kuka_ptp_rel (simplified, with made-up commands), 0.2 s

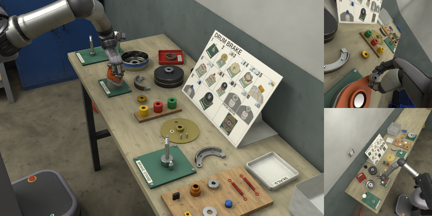R joints 117 24 36 98 98 82 -22, 475 -193 94, 0 0 -100, -14 -99 0, 20, tips 11 22 105, 20 53 106, 5 56 105, -9 36 48. Torso joints 835. Base. Camera -152 -1407 898, 47 66 -59, 82 -57 0

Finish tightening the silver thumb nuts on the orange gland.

PTP_REL {A1 -3.87, A2 -0.40, A3 1.58, A4 -10.59, A5 12.33, A6 5.25, A7 11.90}
GRIP(4.5)
SET_thumb({thumb_x 0.3, thumb_y -2.0, thumb_z 0.8})
SET_middle({middle_x 0.2, middle_y 1.2, middle_z 0.1})
SET_ring({ring_x 0.0, ring_y -0.2, ring_z -1.1})
